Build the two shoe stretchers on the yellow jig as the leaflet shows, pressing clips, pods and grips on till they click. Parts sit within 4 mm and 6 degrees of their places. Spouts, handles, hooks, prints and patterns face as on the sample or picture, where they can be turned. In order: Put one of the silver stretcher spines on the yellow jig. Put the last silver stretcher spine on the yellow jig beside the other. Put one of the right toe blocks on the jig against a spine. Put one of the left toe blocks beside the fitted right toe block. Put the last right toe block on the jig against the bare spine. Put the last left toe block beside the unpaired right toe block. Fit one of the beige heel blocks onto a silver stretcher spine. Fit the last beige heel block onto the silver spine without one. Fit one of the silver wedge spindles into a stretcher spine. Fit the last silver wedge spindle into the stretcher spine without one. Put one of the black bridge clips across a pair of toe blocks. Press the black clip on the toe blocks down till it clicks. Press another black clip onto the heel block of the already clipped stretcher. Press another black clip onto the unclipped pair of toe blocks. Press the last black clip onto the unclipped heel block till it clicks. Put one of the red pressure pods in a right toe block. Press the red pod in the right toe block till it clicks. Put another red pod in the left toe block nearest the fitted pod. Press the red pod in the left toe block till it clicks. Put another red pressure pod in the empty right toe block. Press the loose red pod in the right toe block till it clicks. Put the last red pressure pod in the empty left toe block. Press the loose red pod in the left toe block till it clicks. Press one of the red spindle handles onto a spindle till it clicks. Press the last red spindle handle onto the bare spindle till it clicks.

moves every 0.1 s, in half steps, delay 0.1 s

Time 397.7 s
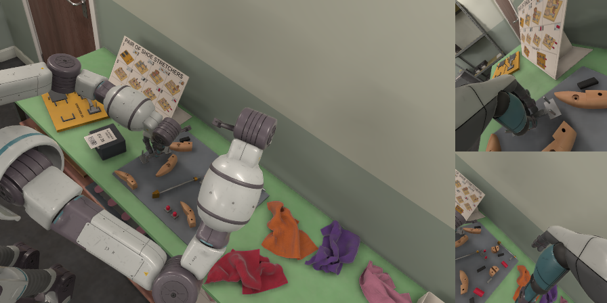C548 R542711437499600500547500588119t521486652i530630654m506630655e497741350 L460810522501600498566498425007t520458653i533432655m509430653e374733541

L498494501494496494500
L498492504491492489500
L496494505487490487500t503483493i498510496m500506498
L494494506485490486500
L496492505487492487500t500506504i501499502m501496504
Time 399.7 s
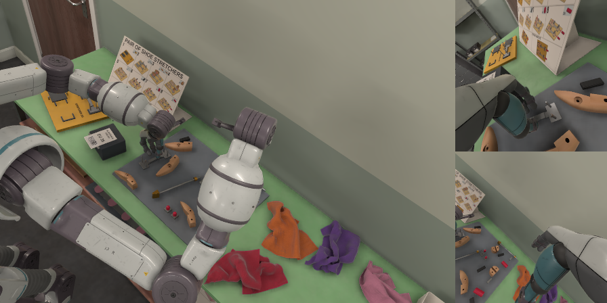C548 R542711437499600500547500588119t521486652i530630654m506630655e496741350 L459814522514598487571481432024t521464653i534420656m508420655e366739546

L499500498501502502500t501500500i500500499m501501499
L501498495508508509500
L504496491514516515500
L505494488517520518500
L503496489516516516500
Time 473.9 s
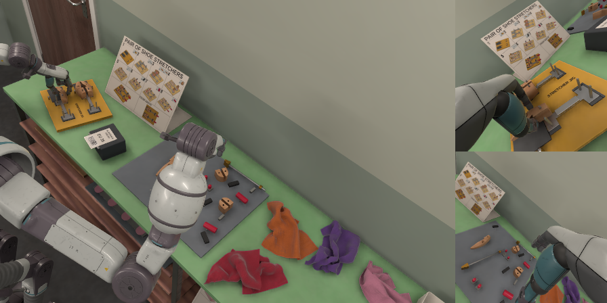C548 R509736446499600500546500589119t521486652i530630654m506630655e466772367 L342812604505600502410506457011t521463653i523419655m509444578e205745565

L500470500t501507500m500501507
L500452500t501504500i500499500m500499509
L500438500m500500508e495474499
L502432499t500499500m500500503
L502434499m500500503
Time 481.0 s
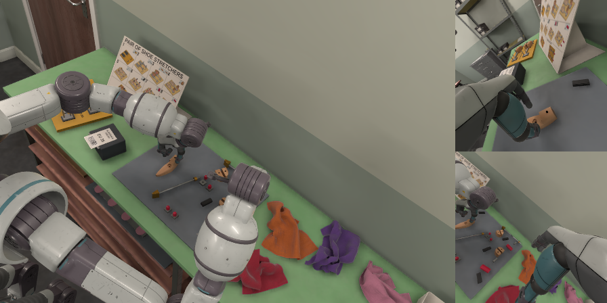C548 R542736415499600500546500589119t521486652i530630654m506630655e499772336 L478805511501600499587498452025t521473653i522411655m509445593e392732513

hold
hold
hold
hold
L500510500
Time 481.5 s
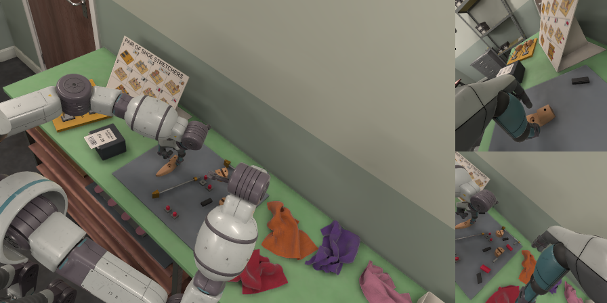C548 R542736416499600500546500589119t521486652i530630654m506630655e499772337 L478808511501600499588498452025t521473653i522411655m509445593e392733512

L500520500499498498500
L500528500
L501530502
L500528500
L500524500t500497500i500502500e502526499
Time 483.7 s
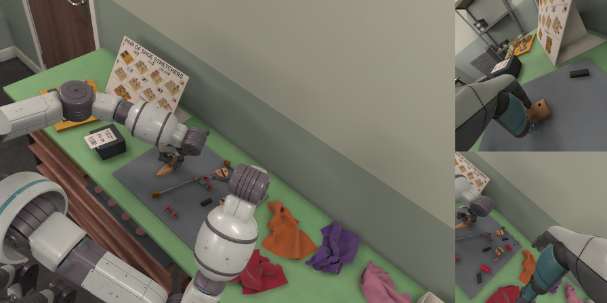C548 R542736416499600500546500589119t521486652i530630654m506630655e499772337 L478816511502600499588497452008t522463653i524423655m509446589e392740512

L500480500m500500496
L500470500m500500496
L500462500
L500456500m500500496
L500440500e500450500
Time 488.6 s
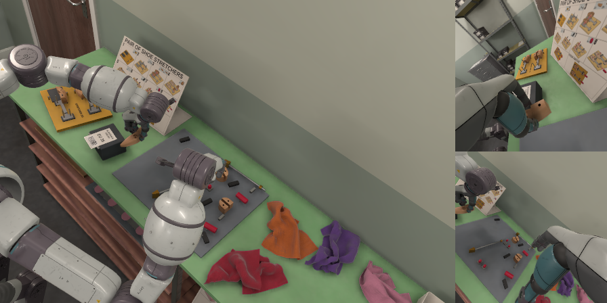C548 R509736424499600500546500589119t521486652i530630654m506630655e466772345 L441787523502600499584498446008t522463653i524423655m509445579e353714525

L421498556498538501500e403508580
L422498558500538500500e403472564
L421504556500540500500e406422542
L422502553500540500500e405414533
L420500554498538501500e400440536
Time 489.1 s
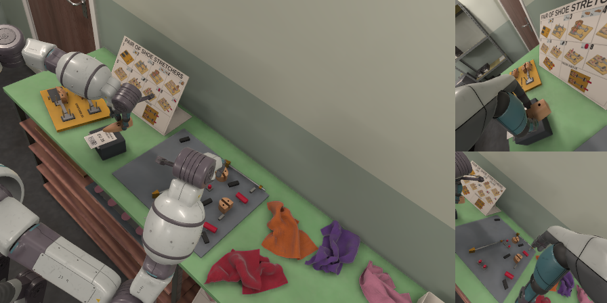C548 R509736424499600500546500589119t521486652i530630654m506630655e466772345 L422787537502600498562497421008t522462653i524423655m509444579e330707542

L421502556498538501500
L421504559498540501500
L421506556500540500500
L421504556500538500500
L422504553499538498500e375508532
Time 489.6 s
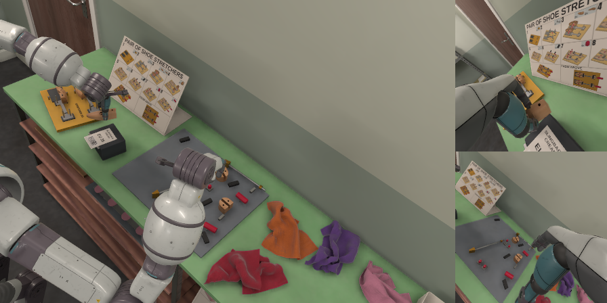C548 R509736424499600500546500589119t521486652i530630654m506630655e466772345 L402788551500600497531497405008t522462653i524423655m509444579e303698552

L421504556499540498500e370516528
L420506557500540500500
L421504556500540500500
L422506553500538500500
L422506553499538498500
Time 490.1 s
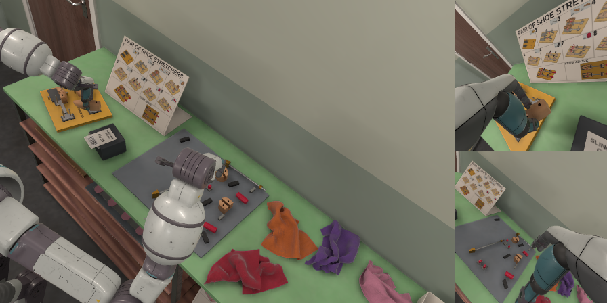C548 R509736424499600500546500589119t521486652i530630654m506630655e466772345 L382789565499600496496496400008t522462653i524423655m509444579e272700558

L421506556499540498500e374518491
L421506556497540499500e377516485
L421506556500540500500e381518480
L422506553500538500500e386524477
L422508553500538500500e391528474
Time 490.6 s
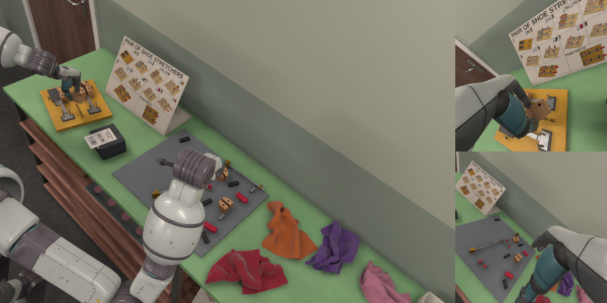C548 R509736424499600500546500589119t521486652i530630654m506630655e466772345 L362791579497600496462495408008t522462653i524423655m509444579e240705555

L422510553499540498500e401528470
L423510555499540498500e409524468
L422512553500538500500e421522468
L427514550500538500500e432524471
L437518542500534500500e446522476
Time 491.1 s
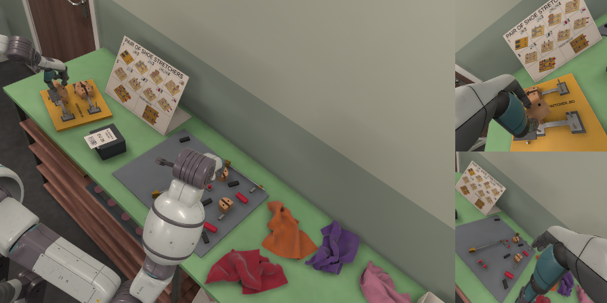C548 R509736424499600500546500589119t521486652i530630654m506630655e466772345 L342793592496600497433495426008t522462653i524423655m509444579e217711548

L450522534500528500500
L470530520498516501500
L489528509
L498518501500502500500
L500506500
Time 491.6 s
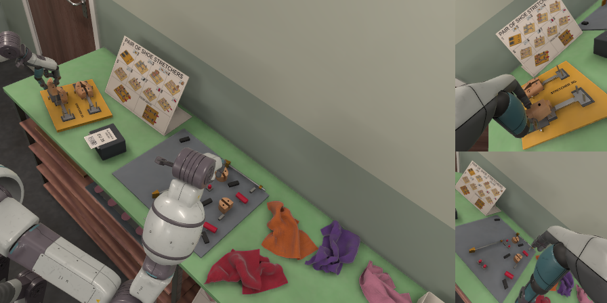C548 R509735424499600500546500589119t521486652i530630654m506630655e466772345 L332799599496600497420495441008t522462653i524423655m509444579e209716545

hold
L500500500
hold
hold
hold
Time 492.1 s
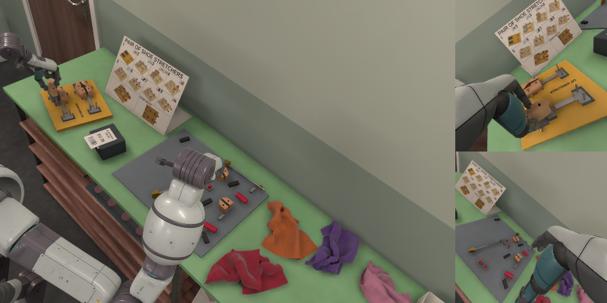C548 R509736424499600500546500589119t521486652i530630654m506630655e466772345 L332800599496600497419495441008t522462653i524423655m509444579e209717545

L502500499
hold
L502500499
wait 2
L499502498
L497504499501502502500
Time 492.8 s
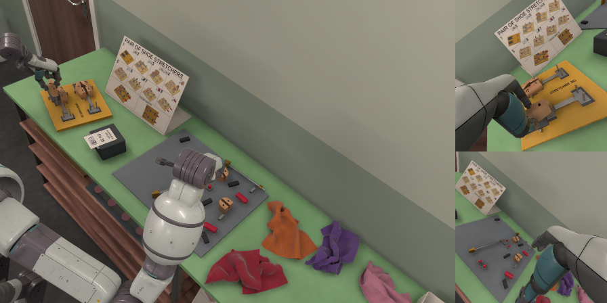C548 R509736424499600500546500589119t521486652i530630654m506630655e466772345 L332800599496600497419495441008t522462653i524423655m509444579e209717545

L498508501
L500508500
L500510500
L500512500
L500514500
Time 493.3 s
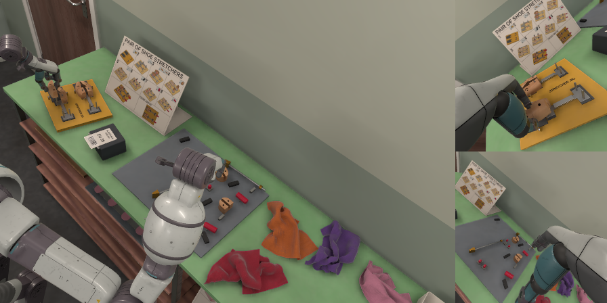C548 R509736424499600500546500589119t521486652i530630654m506630655e466772345 L332802599495600498419495442008t522462653i524423655m509444579e209717545

L500518500
L500522500
L500526500
L501522497
L502518499e504500502
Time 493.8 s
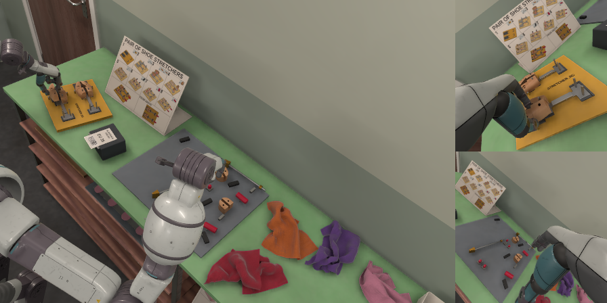C548 R509736424499600500546500589119t521486652i530630654m506630655e466772345 L332808599495600498419495442008t522462653i524423655m509444579e210719546

hold
L500502500
hold
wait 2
L500502500t501489497i501510497
Lt501500500i500501500
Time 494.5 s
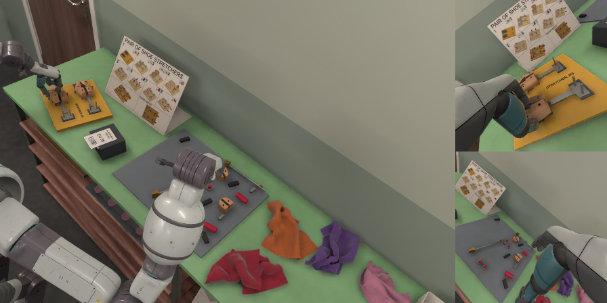C548 R509736424499600500546500589119t521486652i530630654m506630655e466772345 L332809599495600498419495442009t522462653i524423655m509444579e210719546

L499502498t500501500i500499500
L497498499
L496498498t500501500i500499500
L497496499
L499494498t500505500i500495500m500500501
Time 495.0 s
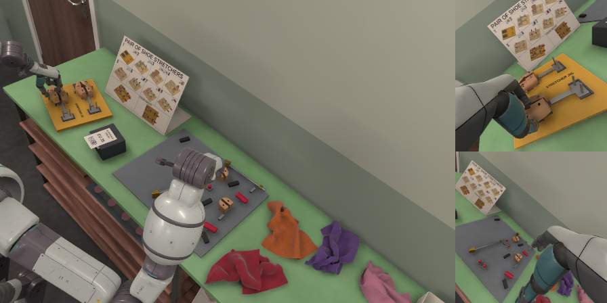C548 R509736424499600500546500589119t521486652i530630654m506630655e466772345 L331809599495600498419495442012t522465653i523421655m509444579e210719546

L500486500i499494500m500499504
L500470500t499503500i499494500m500502509
L500452500i499498500m500502509
L500444500m500503507
L500444500m499500506e493478492
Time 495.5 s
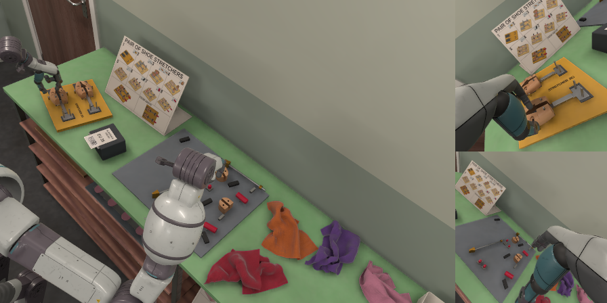C548 R509736424499600500546500589119t521486652i530630654m506630655e466772345 L331802599495600498419495442018t521469653i522414655m509446588e209718545

L500452500m499500503e500478496
L503458501m500499503
L500470500
L500480500
hold
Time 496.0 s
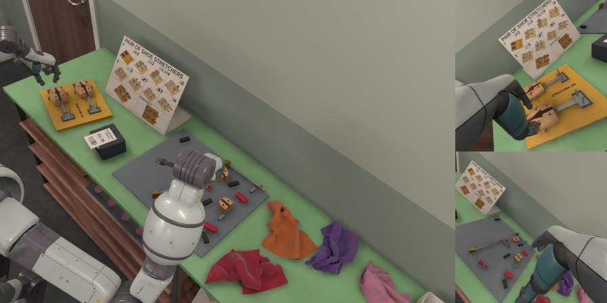C548 R509736424499600500546500589119t521486652i530630654m506630655e466772345 L331791599495600498419495442018t521469653i522415655m509446592e208714544

hold
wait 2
B500498500
B500495500
B499491500
B499487500
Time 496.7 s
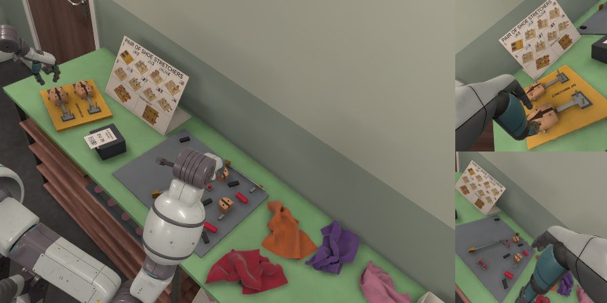C548 R509735424500600500546500589119t521486652i530630654m506630655e466772345 L332791598495600498419495442018t521469653i522415655m509446593e208714543

L502498499 B498483500
B498480500
B498477500
B498474500
B498471500
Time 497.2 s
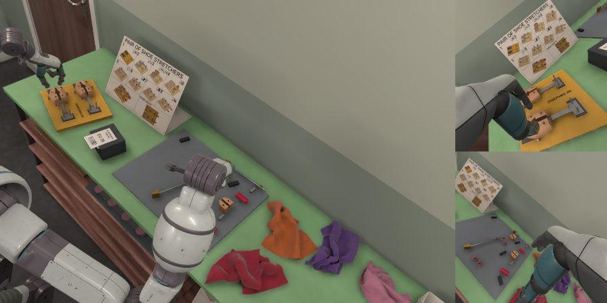C548 R517735419500600500547500589119t521486652i530630654m506630655e474772340 L339791593495600498419495442018t521469653i522415655m509446593e215714538

B497468501
B497465501
B497463500
B497462500
B497461500
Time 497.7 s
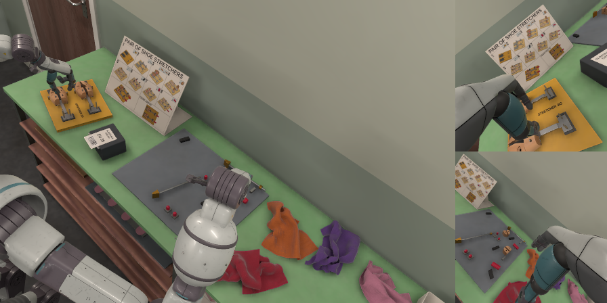C548 R531735410500600500546500589119t521486652i530630654m506630655e488772331 L353791585495600498419495442018t521469653i522415655m509446593e229714529

B497459501
B496458500
B496458500
B496459500
B497459500
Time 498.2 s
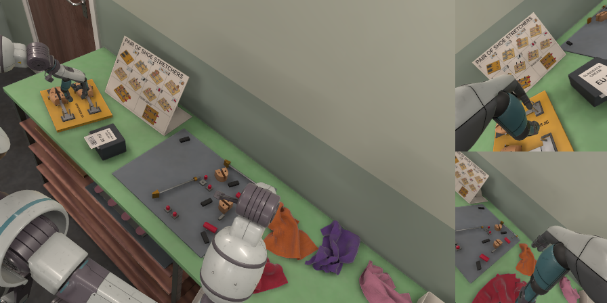C548 R549736399499600500546500589119t521486652i530630654m506630655e505772320 L371791574495600498419495442018t521469653i522415655m509446593e247714518

B497459500
B497460500
B497462501
B497464501
B497466500
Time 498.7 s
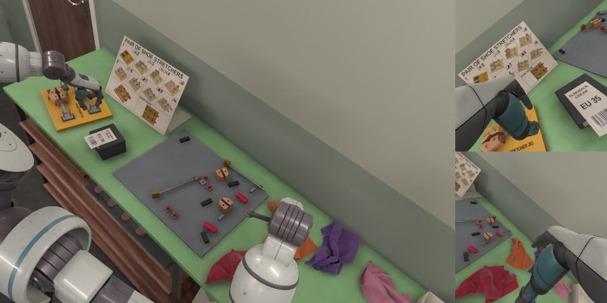C548 R566736389499600500546500589119t521486652i530630654m506630655e523772310 L388791563495600498419495442018t521469653i522415655m509446593e264714507

B497468500
B497470500
B498473500
B498477500
B498480500
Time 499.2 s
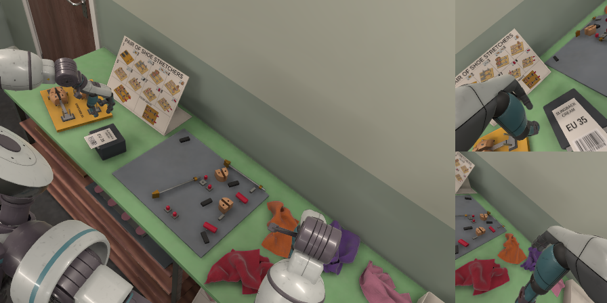C548 R580736380499600500546500589119t521486652i530630654m506630655e536772301 L401791554495600498419495442018t521469653i522415655m509446593e277714498

B498483500
B499487500
B500491500
B500495500
hold
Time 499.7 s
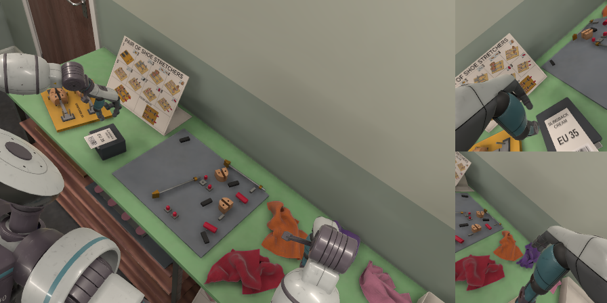C548 R586736376499600500546500589119t521486652i530630654m506630655e543772297 L408791550495600498419495442018t521469653i522415655m509446593e284714494

hold
hold
hold
hold
hold
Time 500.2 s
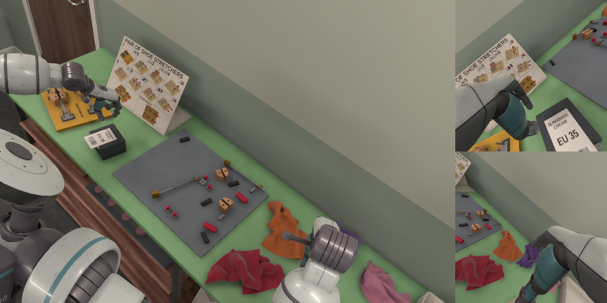C548 R586735376500600500546500589119t521486652i530630654m506630655e543772297 L408791550495600498419495442018t521469653i522415655m509446593e284714494

Lt500503501i500496501m499500503
Lt500515502i500482502m499500518
Lt500530502i507467501m497479546
Lt501534499i507464498m498443556
Lt500531496i507473496m501427541
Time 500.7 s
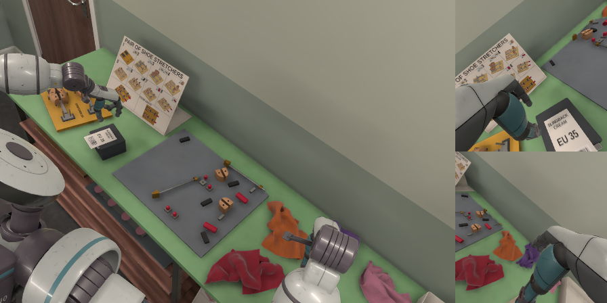C548 R586736376499600500546500589119t521486652i530630654m506630655e543772297 L408791550495600498419495442041t521482656i523397657m508445613e284714494

Lt500519496i506486497
Lm503472502
hold
Li501500500
Lm500499500
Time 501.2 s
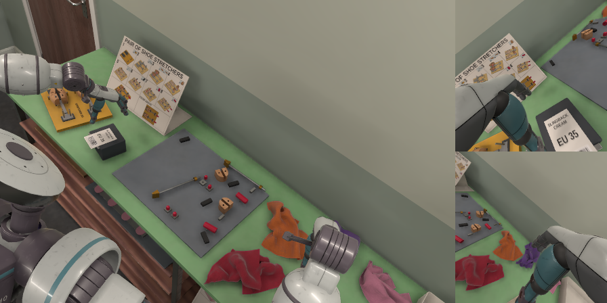C548 R586736376499600500546500589119t521486652i530630654m506630655e543772297 L408791550495600498419495442119t521514652i533370654m509370655e285714494

hold
R500496500 L500496500e498510501
R499484498e501488502 L500482500e491530501
R499466498e500474504 L500466500e488538500
R499450498502500499500e500458504 L498450501502500499500e489530497
R499438498e502446503 L498438501e494514497
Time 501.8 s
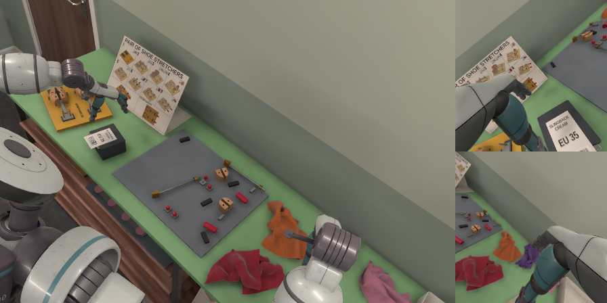C548 R587731375500600500546500589119t521486652i530630654m506630655e544769297 L408786550495600498419495442119t521514652i533370654m509370655e283718494

R499440498e503446501 L498438501e498504497
R500448500e501450502 L500446500e501496497
R500454500e498454501 L500452500e502492496
R500454500e497454499 L502454499e504488495
R500456500e496454498 L500458500e506490494
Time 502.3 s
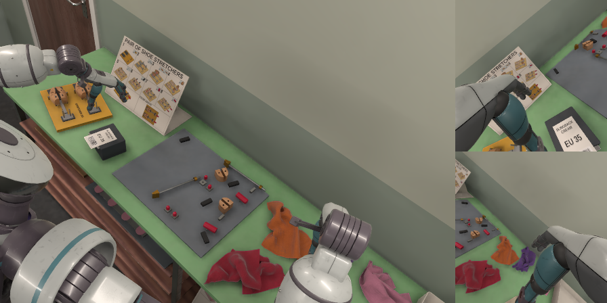C548 R586717375500600501546499589119t521486652i530630654m506630655e544756298 L408771550496600499419496442119t521514652i533370654m509370655e282719493

R501464502e495460499 L500468500e506494494
R501478502e493472500 Le507502491
R502496503498500501500e494488501 L499502498498500501500e506518494
L499510498e503520498
R501504502 L500506500
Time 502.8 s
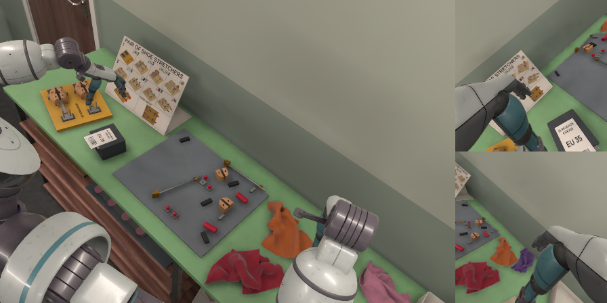C548 R586711376499600500546500589119t521486652i530630654m506630655e543747297 L408766549495600498419495442119t521514652i533370654m509370655e284719491

hold
hold
hold
hold
hold
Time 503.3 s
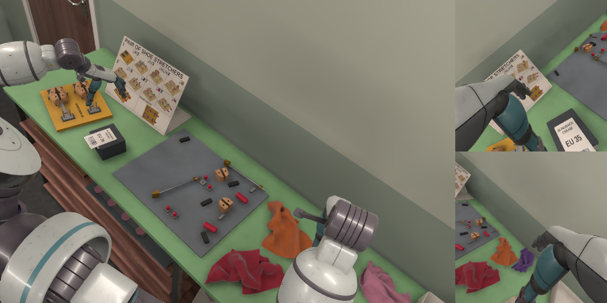C548 R586711375499600500546500589119t521486652i530630654m506630655e543747297 L408766549495600498419495442119t521514652i533370654m509370655e284720491

hold
hold
hold
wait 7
L511502496t500492502i500506501m500503500
L525506492500498500500t500488502i500509501m500506500
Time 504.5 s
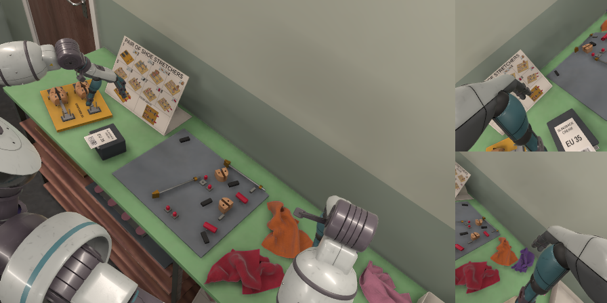C548 R586711376499600500546500589119t521486652i530630654m506630655e543747297 L408766550495600498419495442119t521514652i533370654m509370655e284720491

L542510484498492501500t500486501i500512501m500509500
L554512482499486503500t500488500i500511500m500511500
L571516474499480503500t500490500i500510500m500511500
L582520470499474503500t500490500i500510500m500511500
L594522466498470501500t500490500i501511500m500511500
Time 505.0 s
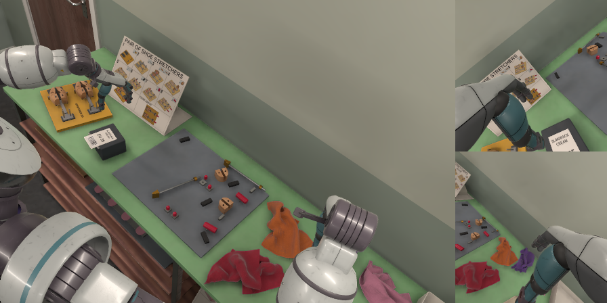C548 R586711376499600500546500589119t521486652i530630654m506630655e543747297 L419769546494600497424494435091t521496653i533386655m509383655e293722496

L601524466497468502500t500495500i501510500m500511500
L604526464497468502500t500497500i500504500m500505500
L606526463498468504500t500498500i500503500m500505500
L603524462499468503500t500497500m500504500
L603524462498468501500t500501500i500501500m500501500e617510517
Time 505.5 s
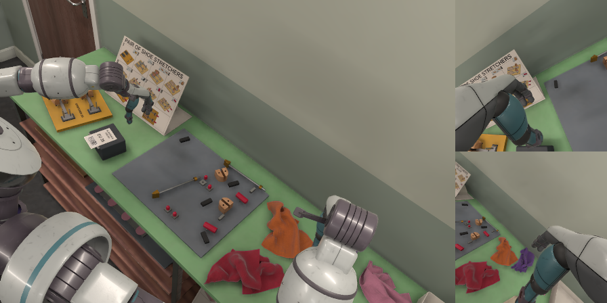C548 R586711376499600500546500589119t521486652i530630654m506630655e543747297 L444775536494599492445490417071t521488653i534398655m509395655e317727504

L603524462498468501500t500495500i500504500m500503500
L603524462497468502500t500499500i500501500m500501500
L603526462497468502500t500497500i500501500m500502500
L603526462498468501500t500501500i500499500
L603524462498468501500i500499500
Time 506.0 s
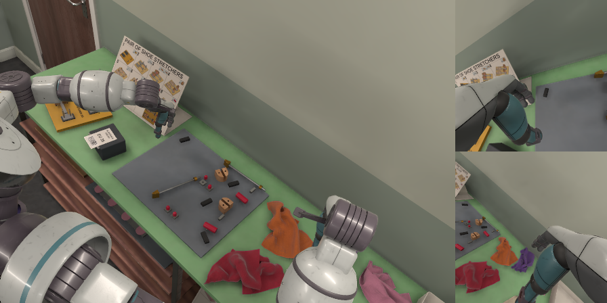C548 R586711376499600500546500589119t521486652i530630654m506630655e543747297 L470781527495599487471486405064t521485653i534400655m509399655e348730506

L603526462497468499500
L601526463497468499500
L600528461497468499500
L600528461497470499500e624518454
L600530461497470499500e622518447
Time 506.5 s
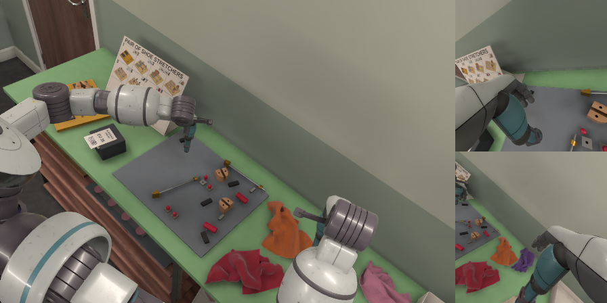C548 R586711376499600500546500589119t521486652i530630654m506630655e543747297 L496788517500599483500483401065t521485653i534400655m509400655e380734499

L600530461497468499500e622514439
L600530461497468499500e621504433
L594532463499470498500e613480435
L584532469499472498500e602462437
L564534478501476497500e583474444
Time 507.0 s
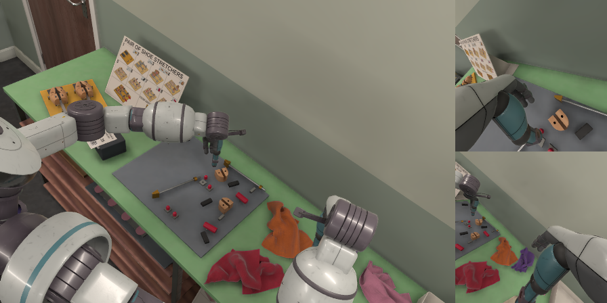C548 R587711376499600500546500589119t521486652i530630654m506630655e543747297 L522796507505598480526479406065t521485653i534400655m509400655e411735484

L544540483499482498500t500499500
L523538491499490498500
L511530498502496499500
L501518502502498499500
hold
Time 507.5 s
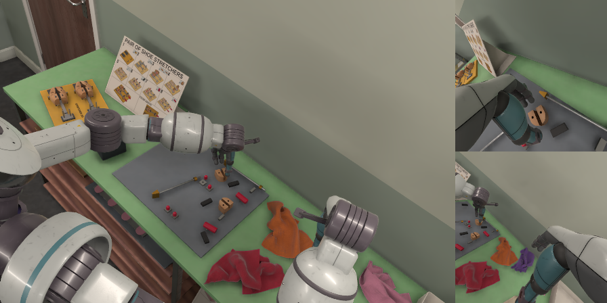C548 R587711376499600500546500589119t521486652i530630654m506630655e543747297 L532804503508598480539479410065t521485653i534400655m509400655e425733473

hold
hold
hold
L500512500
L503524501
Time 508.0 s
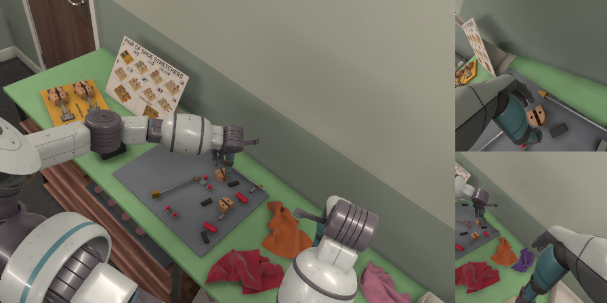C548 R587711376499600500546500589119t521486652i530630654m506630655e543747297 L532805503508598480539479411065t521485653i534400655m509400655e424734473

L503536501
L503534501502502499500
L500532500
L500528500t500499500i500502500m500502500
L500522500t500497500
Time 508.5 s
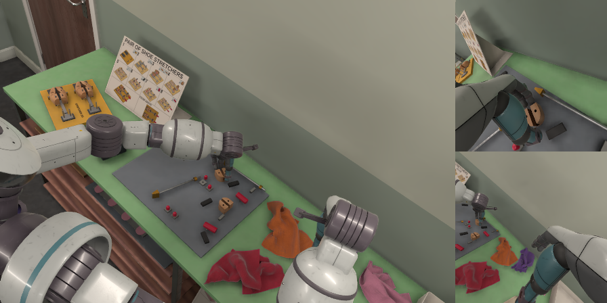C548 R587711376499600500546500589119t521486652i530630654m506630655e543747297 L533813503509598481539479410065t521485653i534400655m509400655e425737471

L502514499t500490499i499505500m500505499
L502506499t500499500i500501500m500501500
Lt500501500
Lt500501500i500502500m500501500
Lt500496500i500505500m500505500
